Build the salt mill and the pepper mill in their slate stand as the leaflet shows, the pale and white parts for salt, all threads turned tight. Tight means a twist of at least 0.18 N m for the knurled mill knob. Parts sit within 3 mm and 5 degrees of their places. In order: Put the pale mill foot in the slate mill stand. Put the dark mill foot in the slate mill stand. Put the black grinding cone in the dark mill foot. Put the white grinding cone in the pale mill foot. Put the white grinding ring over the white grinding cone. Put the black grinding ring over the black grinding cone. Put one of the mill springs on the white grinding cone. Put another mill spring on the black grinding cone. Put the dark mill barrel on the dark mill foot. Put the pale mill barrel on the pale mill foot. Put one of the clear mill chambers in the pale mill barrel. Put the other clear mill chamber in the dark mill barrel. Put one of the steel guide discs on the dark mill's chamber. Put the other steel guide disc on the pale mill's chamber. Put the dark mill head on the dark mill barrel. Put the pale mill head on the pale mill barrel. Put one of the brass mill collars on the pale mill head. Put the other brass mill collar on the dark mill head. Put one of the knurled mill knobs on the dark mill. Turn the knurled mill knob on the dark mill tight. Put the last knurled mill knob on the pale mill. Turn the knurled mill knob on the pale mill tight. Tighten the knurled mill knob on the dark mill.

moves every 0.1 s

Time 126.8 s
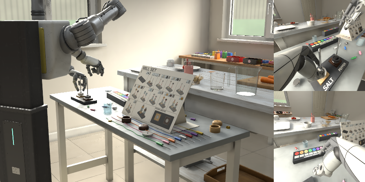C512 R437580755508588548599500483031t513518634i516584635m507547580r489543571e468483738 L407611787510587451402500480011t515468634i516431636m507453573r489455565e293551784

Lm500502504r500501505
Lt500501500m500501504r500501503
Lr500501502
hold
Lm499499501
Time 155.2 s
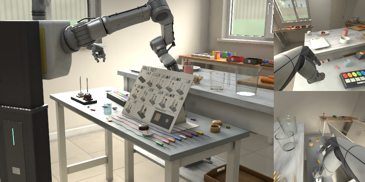C512 R560578708548588502504500400041t512511634i516590635m507547580r489543571e526486666 L436568832530587460420499440016t515472634i516426636m506453580r489457571e322530796

R530523446500511499500
R526523445500511500500e506517471
R523521444500510500500e505517470
R521521442500510499500
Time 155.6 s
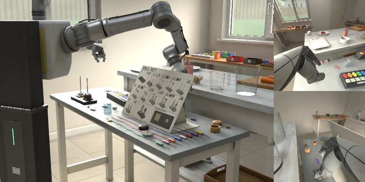C512 R573588685547588494488500401041t512511634i516590635m507547580r489543571e528493652 L436568832530587460420499440016t515472634i516426636m506453580r489457571e322530796

R520521441500511499500
R518521441500512500500
R517521441500511500500
R516521441501512500500
